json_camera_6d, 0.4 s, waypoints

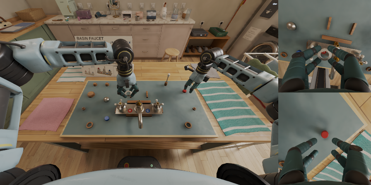R 334 -31 604, 0 63 78, 75 -51 42, 36, tips 19 -26 131, 19 26 131, -19 26 131, -19 -26 131. L -58 1 489, 0 62 78, 98 -15 12, 15, tips 19 15 131, 19 -16 131, -19 -17 131, -19 17 130. Base. Head 0 51. Camera 534, 0 -63 -78
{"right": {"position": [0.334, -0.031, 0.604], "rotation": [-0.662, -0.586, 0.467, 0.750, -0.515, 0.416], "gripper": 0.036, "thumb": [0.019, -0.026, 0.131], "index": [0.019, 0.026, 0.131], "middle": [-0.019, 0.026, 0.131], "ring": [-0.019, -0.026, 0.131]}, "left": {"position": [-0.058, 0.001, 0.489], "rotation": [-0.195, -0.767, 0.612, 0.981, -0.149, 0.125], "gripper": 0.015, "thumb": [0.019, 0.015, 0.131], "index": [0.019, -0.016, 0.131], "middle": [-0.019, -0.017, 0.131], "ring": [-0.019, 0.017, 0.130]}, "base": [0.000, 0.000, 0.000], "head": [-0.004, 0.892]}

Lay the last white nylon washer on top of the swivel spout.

{"right": {"position": [0.334, -0.031, 0.604], "rotation": [-0.662, -0.586, 0.467, 0.750, -0.515, 0.416], "gripper": 0.035, "thumb": [0.019, -0.026, 0.131], "index": [0.019, 0.026, 0.131], "middle": [-0.019, 0.026, 0.131], "ring": [-0.019, -0.026, 0.131]}, "left": {"position": [0.000, 0.048, 0.489], "rotation": [-0.109, -0.777, 0.621, 0.994, -0.087, 0.065], "gripper": 0.000, "thumb": [0.018, 0.012, 0.130], "index": [0.020, -0.011, 0.129], "middle": [-0.018, -0.010, 0.129], "ring": [-0.018, 0.010, 0.128]}, "base": [0.000, 0.000, 0.000], "head": [-0.005, 0.892]}
